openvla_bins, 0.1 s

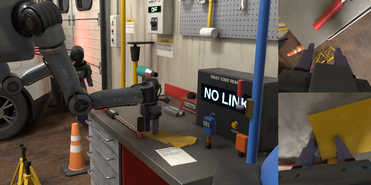R 55 175 1401, 2 98 19, 63 13 -76, 47. L -288 -30 1703, 17 83 53, -41 55 -73, 50. Base. Camera 493, 0 -98 -22

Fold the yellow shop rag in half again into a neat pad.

129 128 128 128 128 128 20 128 128 128 128 128 128 137 128 128 128
